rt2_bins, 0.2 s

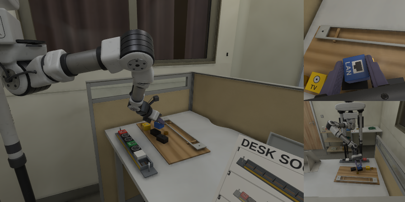R 781 89 95, 72 22 -66, 28 -96 -1, 41. Base. Camera 326 -648 480, 46 84 -29, 87 -49 -1

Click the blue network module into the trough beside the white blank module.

0 111 112 128 128 128 155 183 128 128 128
